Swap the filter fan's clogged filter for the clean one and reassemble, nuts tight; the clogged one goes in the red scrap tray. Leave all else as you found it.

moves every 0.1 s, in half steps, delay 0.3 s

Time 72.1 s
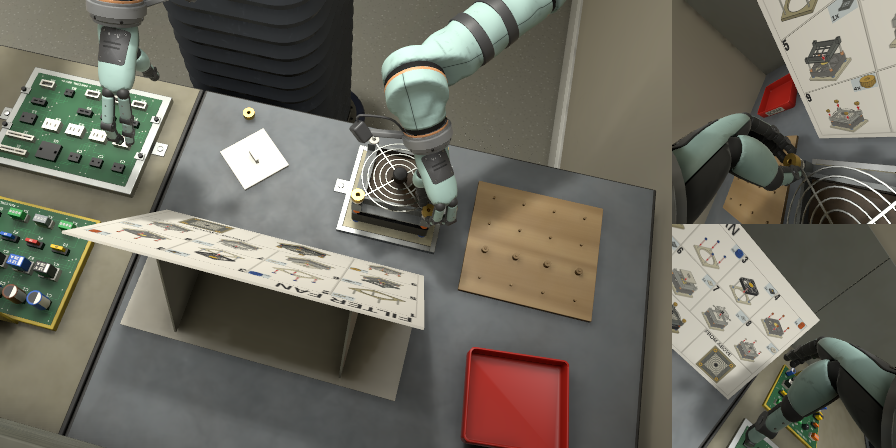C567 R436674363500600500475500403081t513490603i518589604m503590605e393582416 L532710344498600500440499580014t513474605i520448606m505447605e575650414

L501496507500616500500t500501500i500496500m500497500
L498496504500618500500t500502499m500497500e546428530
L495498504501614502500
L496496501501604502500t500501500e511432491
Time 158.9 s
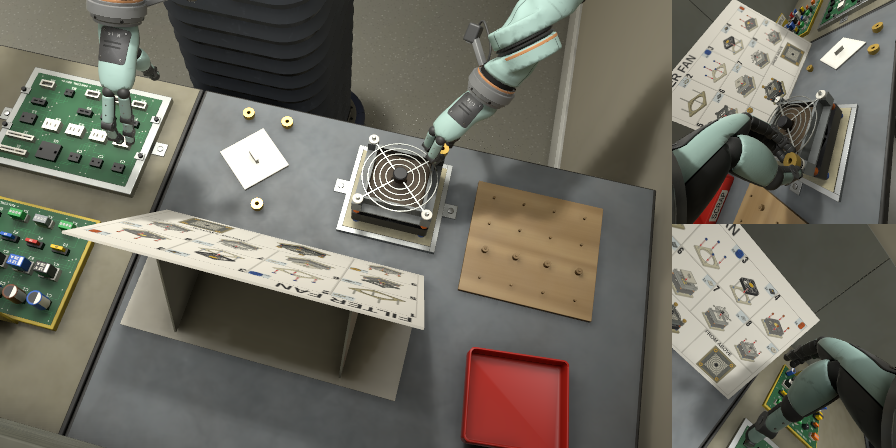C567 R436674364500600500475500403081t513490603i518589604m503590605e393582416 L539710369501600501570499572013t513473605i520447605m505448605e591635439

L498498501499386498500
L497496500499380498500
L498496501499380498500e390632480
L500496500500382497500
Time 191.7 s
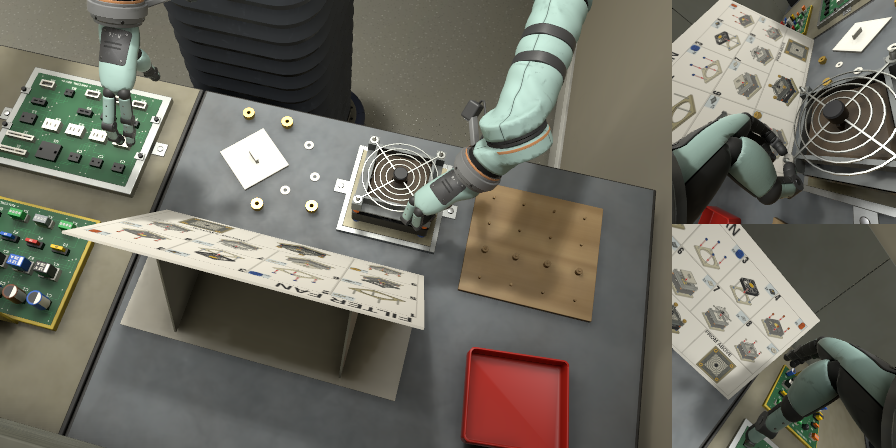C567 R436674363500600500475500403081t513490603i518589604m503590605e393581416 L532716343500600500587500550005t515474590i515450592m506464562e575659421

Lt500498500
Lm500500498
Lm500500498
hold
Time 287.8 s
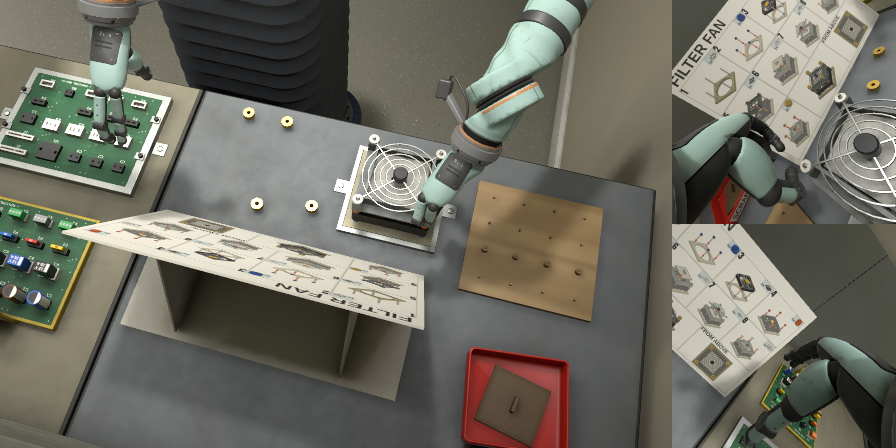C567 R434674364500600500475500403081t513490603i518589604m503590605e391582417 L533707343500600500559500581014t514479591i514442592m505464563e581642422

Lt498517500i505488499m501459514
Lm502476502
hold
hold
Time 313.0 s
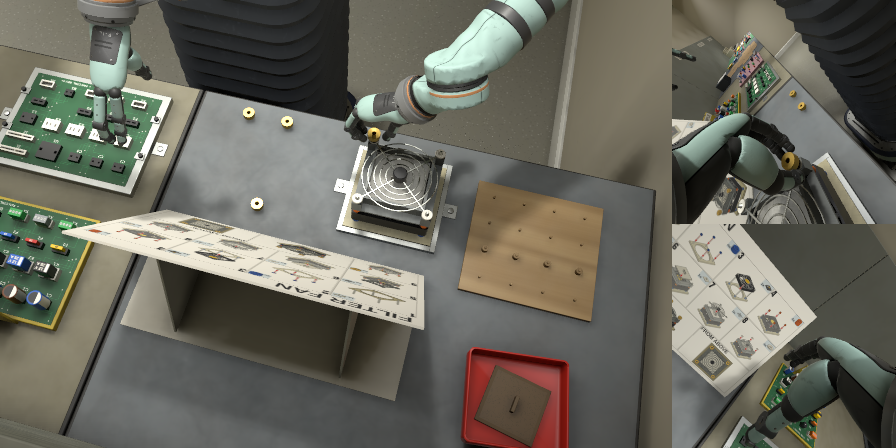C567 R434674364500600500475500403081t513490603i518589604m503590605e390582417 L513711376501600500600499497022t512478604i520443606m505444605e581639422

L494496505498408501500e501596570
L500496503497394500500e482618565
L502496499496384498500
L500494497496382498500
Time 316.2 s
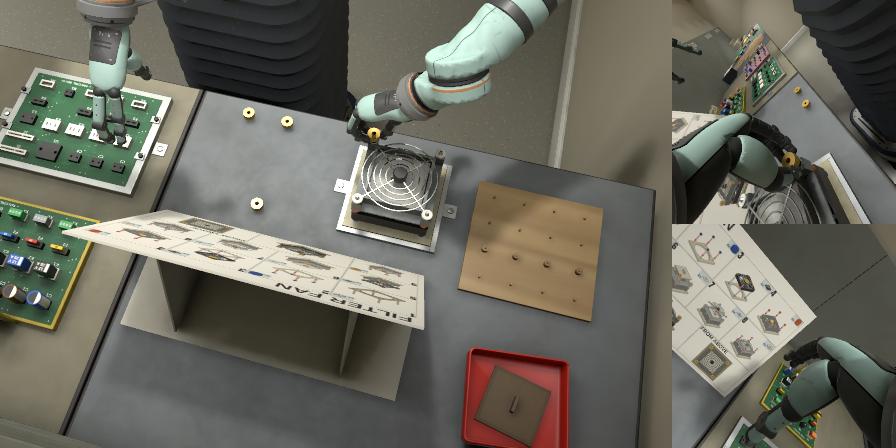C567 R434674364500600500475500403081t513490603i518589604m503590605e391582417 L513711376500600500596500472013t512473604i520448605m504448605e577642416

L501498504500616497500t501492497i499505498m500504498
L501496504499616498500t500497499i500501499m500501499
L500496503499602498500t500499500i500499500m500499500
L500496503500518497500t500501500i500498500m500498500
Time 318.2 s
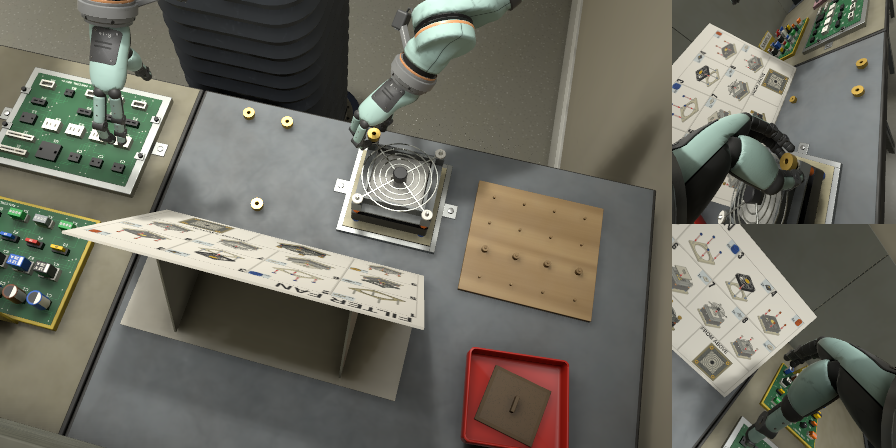C567 R434674364500600500475500403081t513490603i518589604m503590605e391582417 L513711376500600502573498569022t512478604i520444605m505444605e585641432

L497494500497380500500
L497496500497380497500t500498500m500501500
L498494501497382497500t500495500i500504500m500505500
L500494503499386498500
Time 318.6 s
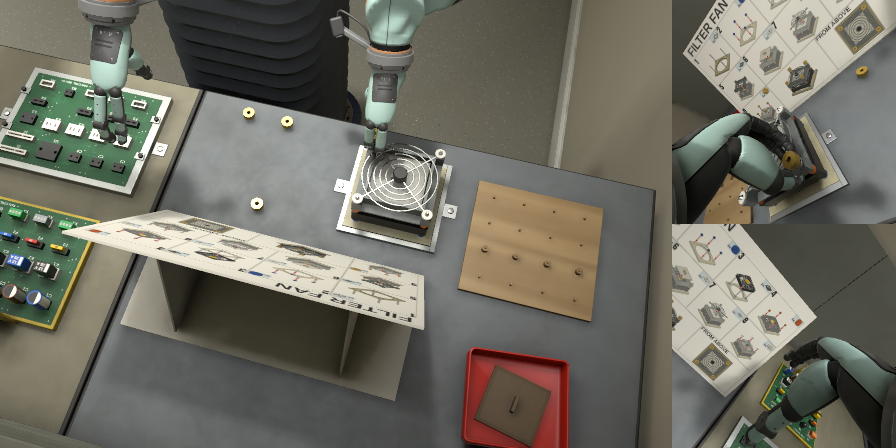C567 R434674364500600500475500403081t513490603i518589604m503590605e391582417 L513711376499600501495499600022t512478604i520444605m505444605e574670442

L498498507500422497500t501500500m500505500
L495500507502468496500i500504500m500505500
Lt501497499i499500500m500501500
Lt501491498i499503499m500503498
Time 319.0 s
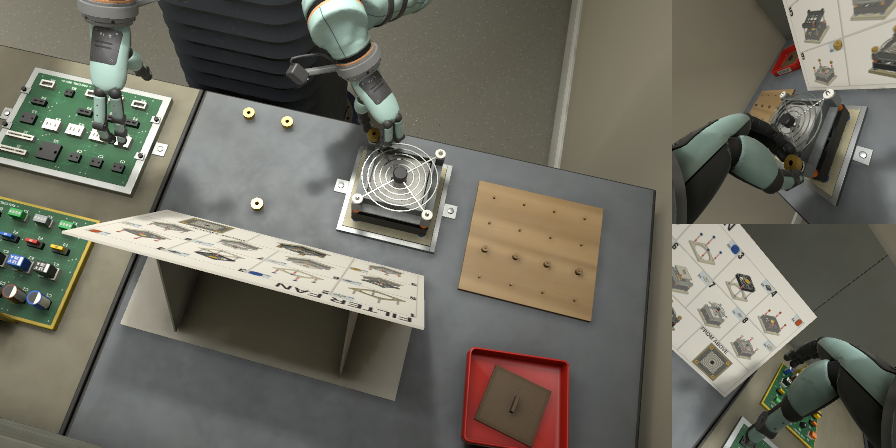C567 R434674364500600500475500403081t513490603i518589604m503590605e391582417 L514711375498600500419499559018t511477605i520446605m505447605e532697447

Lt501486496i499505498m500505497
L500496503499504498500t501486496i499506498m499505497
L500496500497540500500
L502496499497586500500e688446478
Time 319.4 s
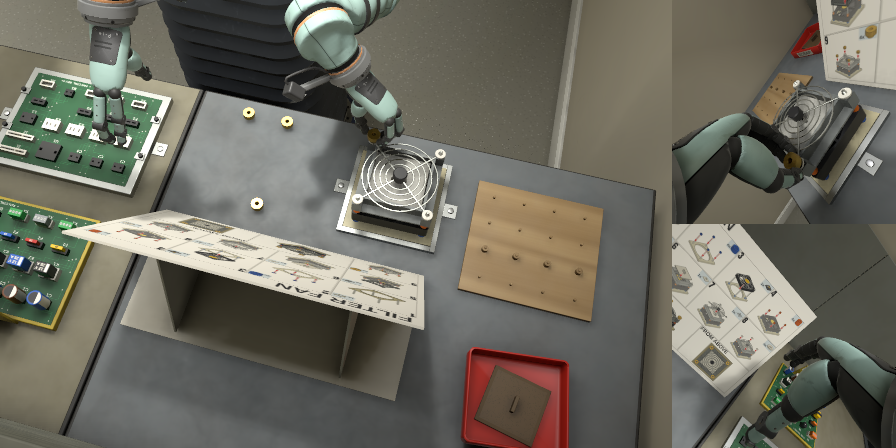C567 R434674364500600500475500403081t513490603i518589604m503590605e391582417 L513711376500600501412500547015t513475604i520447605m505449605e523698448

L501496502500612500500
L503498503503618500500
L501498502504620502500
L497496503501620502500
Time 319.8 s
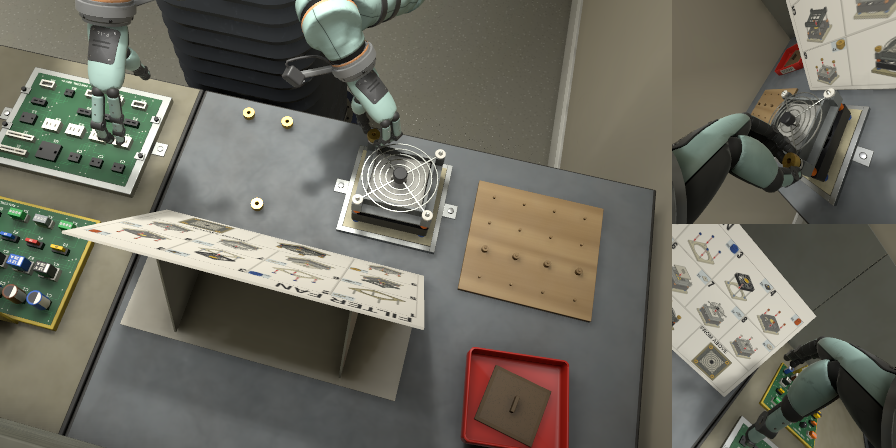C567 R433674364500600500475500403081t513490603i518589604m503590605e391582417 L513711376501600499431502572013t512474604i520448605m504449604e543693446

L497496505501620502500
L497498505501620502500
L497496505501606504500
L498496504500590503500
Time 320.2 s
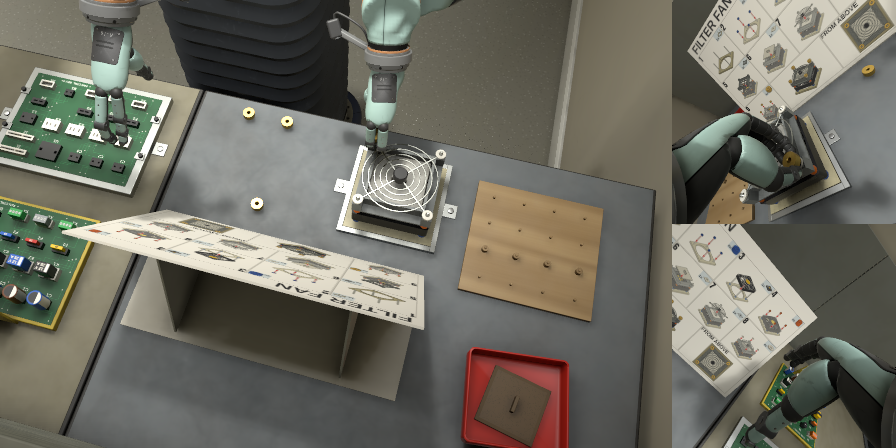C567 R434674364500600500475500403081t513490603i518589604m503590605e391582417 L513711376501600500513500599013t513473604i520447605m504450604e579662440

L501496502500582500500
L501496502500582500500
L500496503500588500500
L498496504501596502500
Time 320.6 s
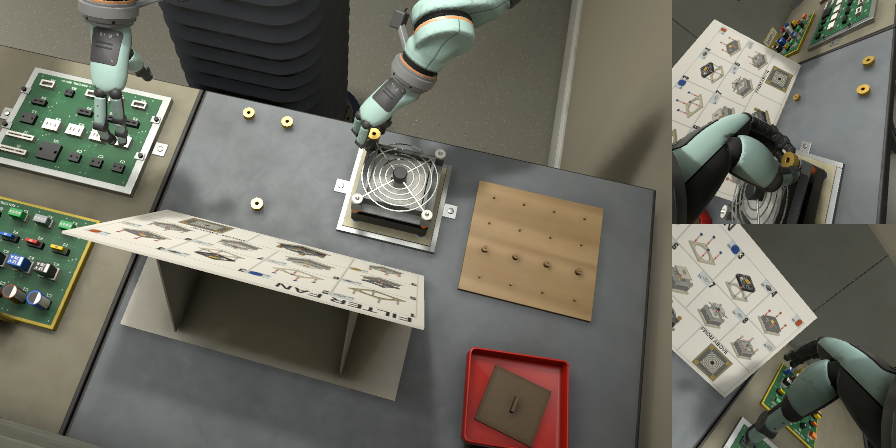C567 R434674364500600500475500403081t513490603i518589604m503590605e391582417 L513711376500600500581499559013t511473604i520447605m504448604e585636429

L498496504501606502500
L498496504501614502500
L497496505500618500500
L497496505500618500500
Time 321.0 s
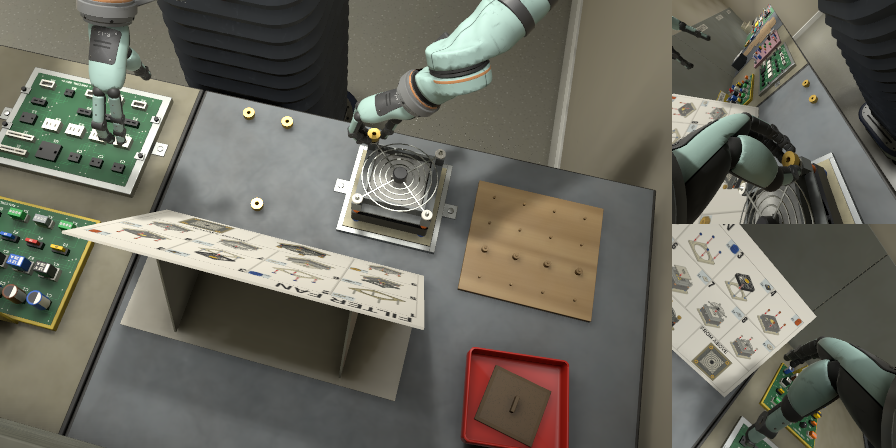C567 R433674364500600500475500403081t513490603i518589604m503590605e391582417 L514711376501600500600499497013t512472604i520446605m504448604e581637421

L500496506500618497500
L500496506500618497500t500493498i500504499m501503499
L500496506499616498500t500498500i500501500m500501500
L501496504499580498500t500500499i500499500m500499500
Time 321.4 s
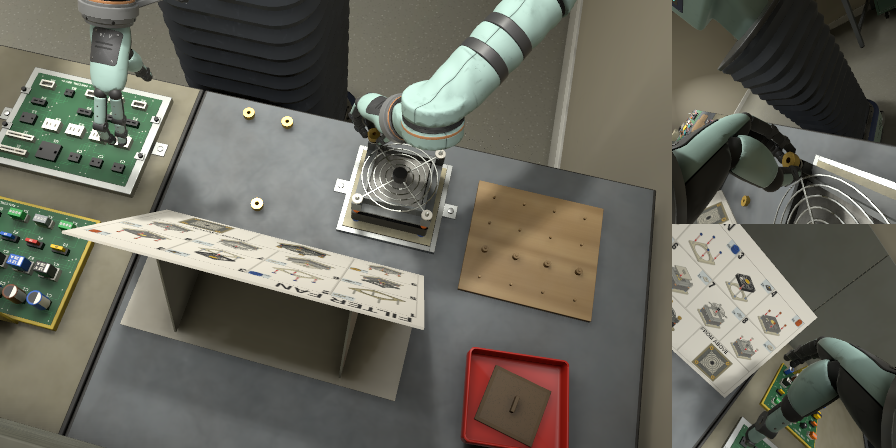C567 R434674364500600500475500403081t513490603i518589604m503590605e391581417 L513711376499600500561501421013t512473604i520447605m504449604e570645408

L501496504499490498500t500501500i500498500m499498500
L501498504499414498500i500497500m500497500
L503498503500386497500
L503498503500380500500i500499500
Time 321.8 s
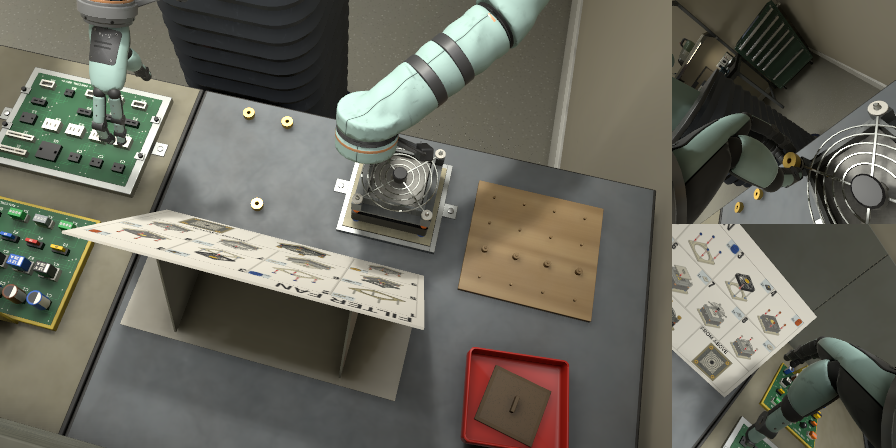C567 R433674364500600500475500403081t513490603i518589604m503590605e391581417 L513711376499600501490501400016t512475604i520446605m504448605e561646399

L500498503500380500500
L500496503500380500500
L498496501497380500500
L498496501497384500500
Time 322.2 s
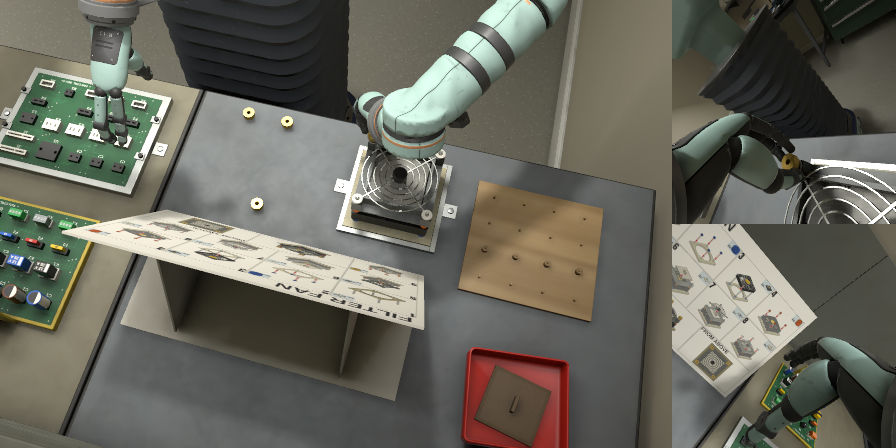C567 R434674364500600500475500403081t513490603i518589604m503590605e391581417 L513711376500600501558500419019t512476604i520444605m504446605e569645407

L500496503498394501500
L500496503498402501500
L497496503498408501500e516482528
L492496506500416503500e514540551
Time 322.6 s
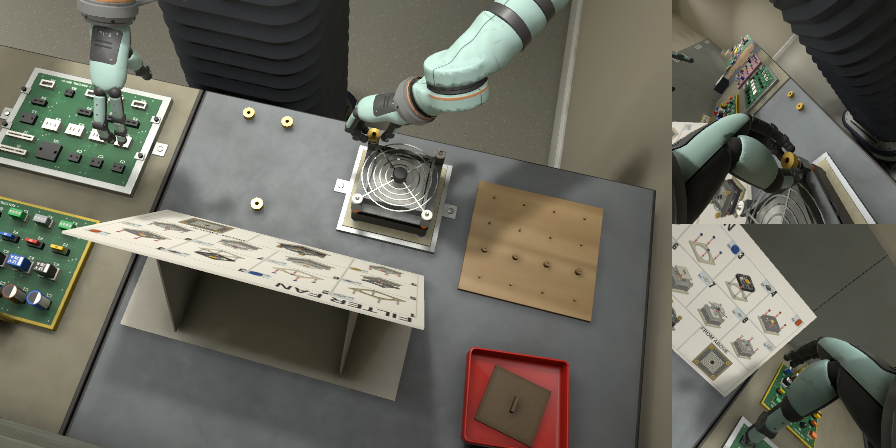C567 R434674364500600500475500403081t513490603i518589604m503590605e390582417 L514711376501600500600499494019t512475604i520444605m504445605e581638421

L491496505498416504500e505598574
L498496501497400500500t500501500e488626578
L503494500497386500500
L502492499497380500500
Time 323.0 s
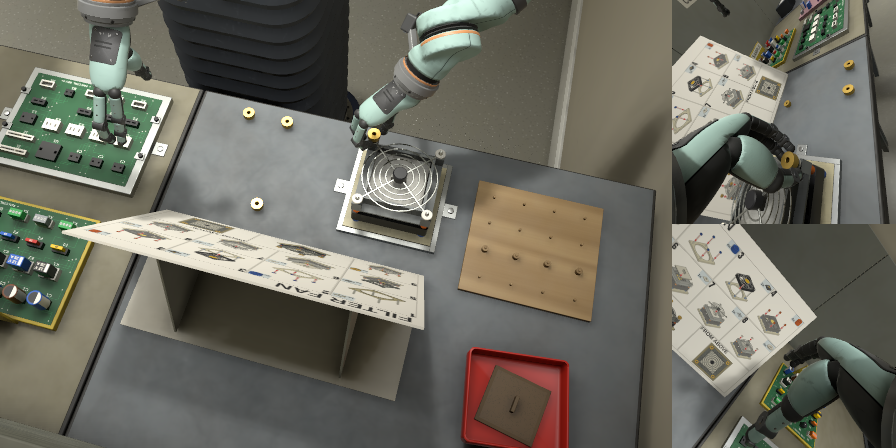C567 R433674364500600500475500403081t513490603i518589604m503590605e391582417 L513711376501600502581498559019t512475604i520444605m504445605e585637429

L498494501496380498500m500499500e401648528
L497494500496382498500
L497494500499382498500t501498500i500502500m501502500
L497494500499382498500t501500500i500504500m501504500
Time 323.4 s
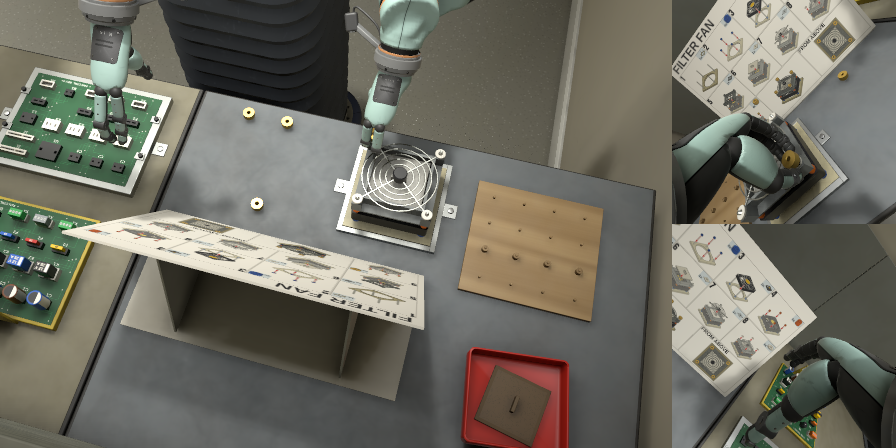C567 R434674364500600500475500403081t513490603i518589604m503590605e391582417 L514711376499600502512499599019t512476604i520444605m504445605e577665442

L495496504500390497500
L495498507502432496500i500504500m500504500
L497498505502476496500i500504500m500504500
Lt501497500i500501500m500501500
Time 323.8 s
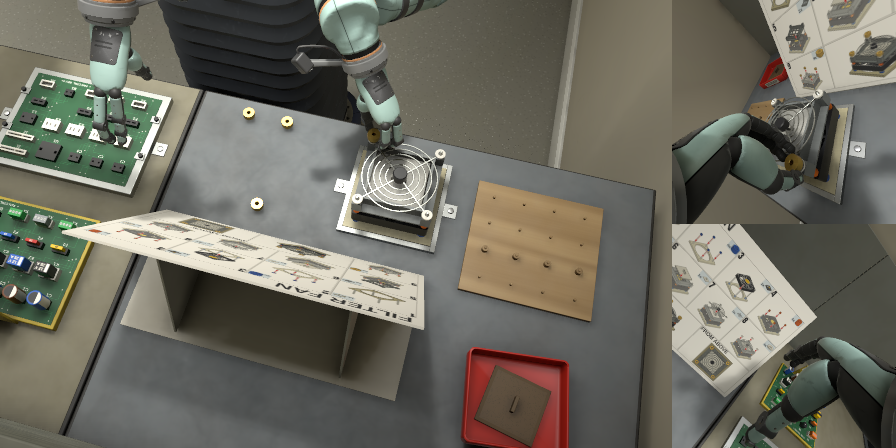C567 R434674364500600500475500403081t513490603i518589604m503590605e391582417 L514711375498600499430499571020t511478605i520446605m505446605e541694447

Lt501492498i499503498m500502498
L500498503497508500500t501487497i499505498m500504498
L498496501497544500500t501490497i499504498m500503498e595484496
L500494500497584500500i499504499m500502499
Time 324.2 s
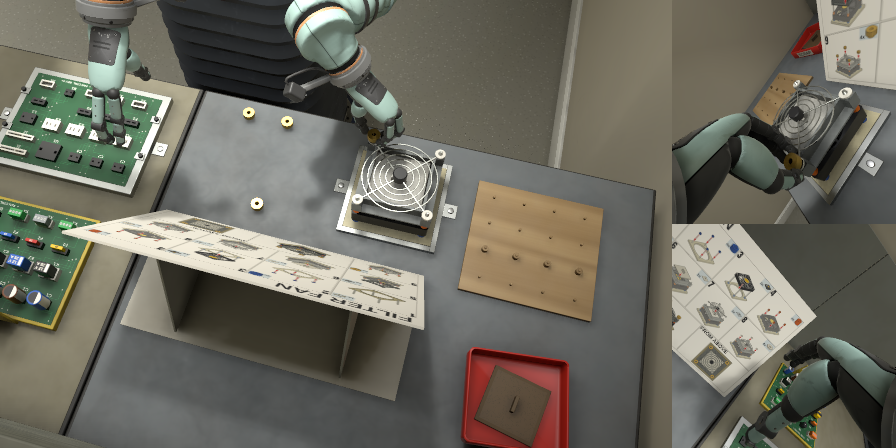C567 R433674364500600500475500403081t513490603i518589604m503590605e391582417 L513711376500600501412500547016t512477604i520448606m505449605e522698448

L501496502500602500500t500493498m500502499
L500498503503606500500t500494499i500503500
L500496503503606500500t499495499m500501500
L498496504501606502500e625358478
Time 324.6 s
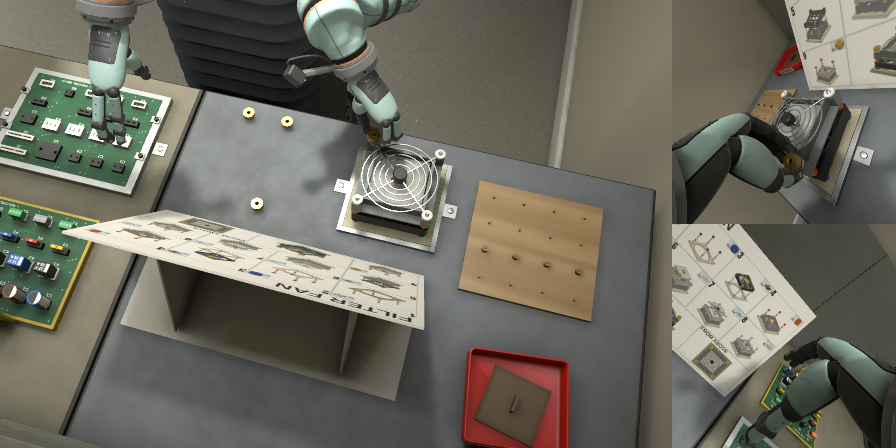C567 R433674364500600500475500403081t513490603i518589604m503590605e391582417 L513711376500600498431502573014t513475604i520448605m505449604e542694447

L495496504501606502500i499504499
L494496505503608503500
L495496507503606503500t499497499i499505498
L495496507501602502500
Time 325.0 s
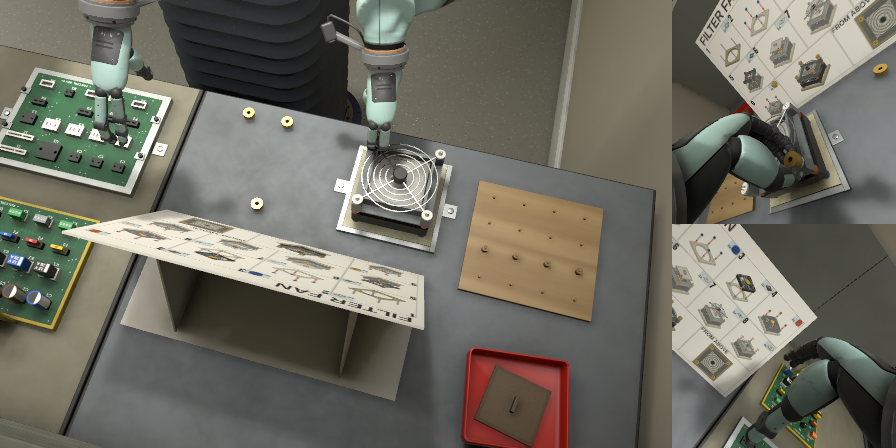C567 R434674364500600500475500403081t513490603i518589604m503590605e391582417 L514711376501600500503500600014t513475604i521447606m505450604e576667442

L500494506500594503500i500504499
L503494503500586503500
L501494502500586500500
L500494503501596502500
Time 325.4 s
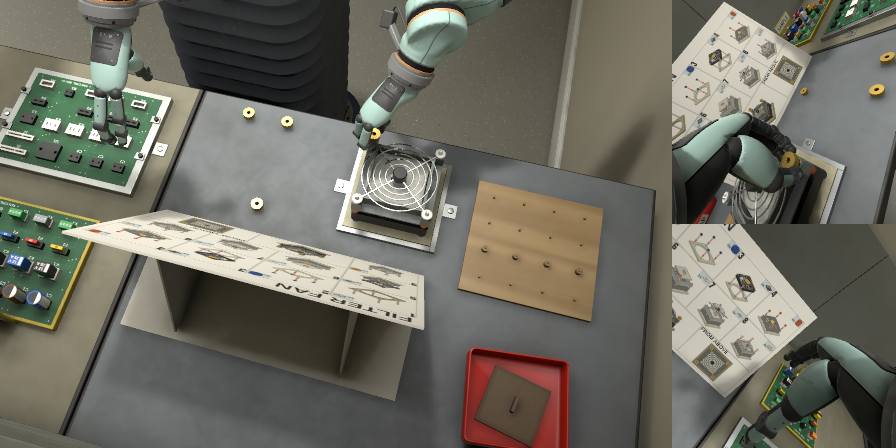C567 R434674364500600500475500403081t513490603i518589604m503590605e390582417 L513712376501600501573499568014t512475604i520448605m505448605e585641432

L498494504500604503500
L498494504500606503500t499498500m500502499
L498496504500606500500t499499500i499502500m500501500
L498496504502606499500t500499500i500499500
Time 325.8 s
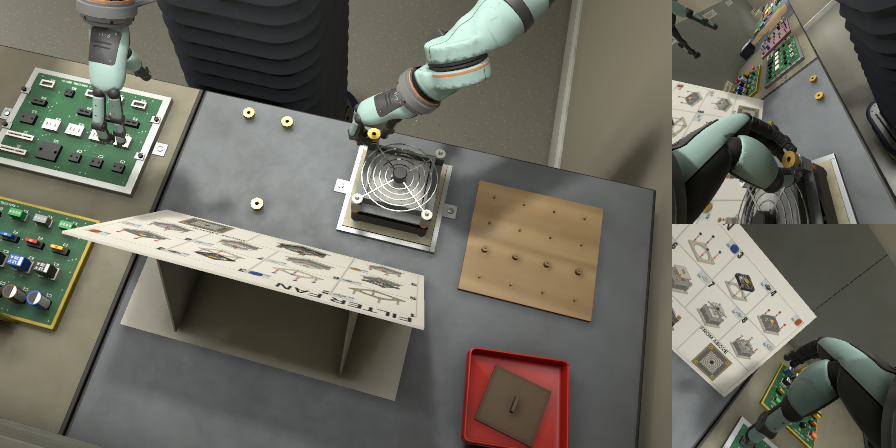C567 R433674364500600500475500403081t513490603i518589604m503590605e391581417 L513711376501600501600499507014t513474604i521447606m505448605e582637422

L500496503502562499500t500500499i500498500m500499500
L500496503500474497500t500501500i500497500m500499500
L501496504500408497500t500502500i500497500m500498500
L502496506499386498500
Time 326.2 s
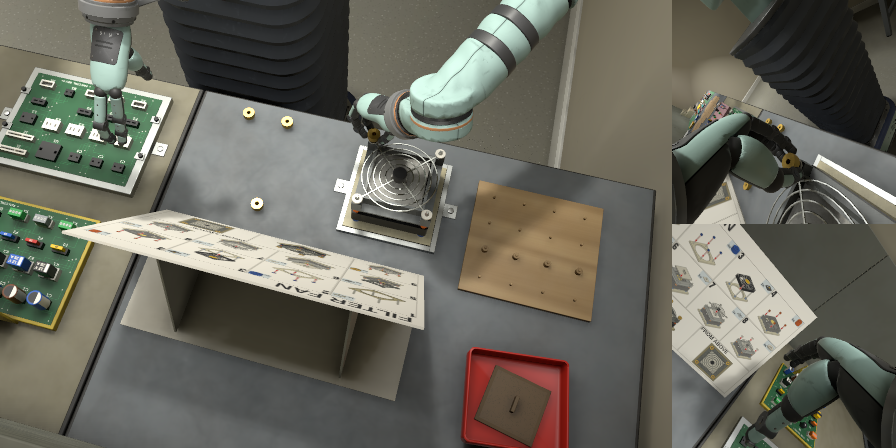C567 R434674364500600500475500403081t513490603i518589604m503590605e391581417 L513711376499600501574501433015t513475604i520447606m505447606e572645411

L501496504498404501500e540464550
L498496501498450501500t500499500m500499499
L497496500m500500499
hold
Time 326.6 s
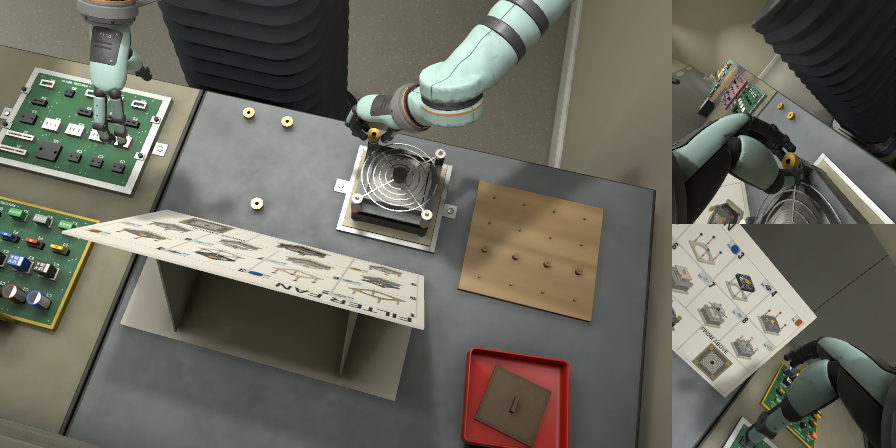C567 R434674364500600500475500403081t513490603i518589604m503590605e391581417 L513711376501600501597500474020t513477604i521444606m505445606e579641418

Li500498500m500499500
L500496503498498501500t500496500i499507499m500504500
L500496503
L500496503500514500500t500498500
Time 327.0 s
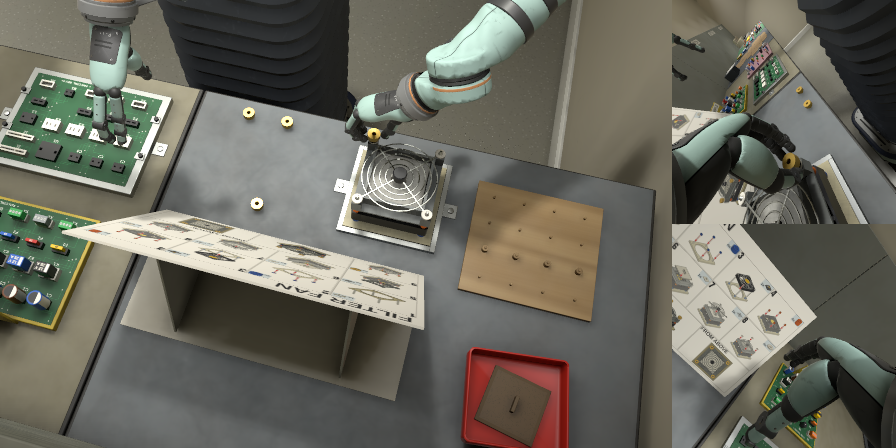C567 R433674364500600500475500403081t513490603i518589604m503590605e391582417 L513711376500600501600500496020t513476604i521444606m505445605e581638421

L498496501499542498500t500498500i500502500m500501500
L498498501499566498500t501490497i499506498m500504498
L498498501500580500500t501485495i499508497m500507497
L498496501500584500500
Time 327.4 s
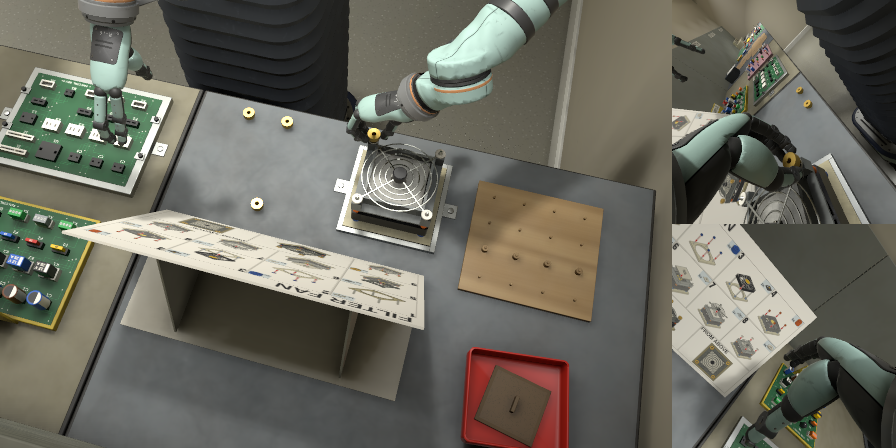C567 R434674364500600500475500403081t513490603i518589604m503590605e391581417 L513711376499600500600501492015t513474605i520447606m505447605e581639421

L500496503500580500500t499485494i498509497
L498496504500570497500t498487495i498508497
L498496504500558497500t497486495i498509497m500506497
L500496503500542500500t498492498i499505499m500503499
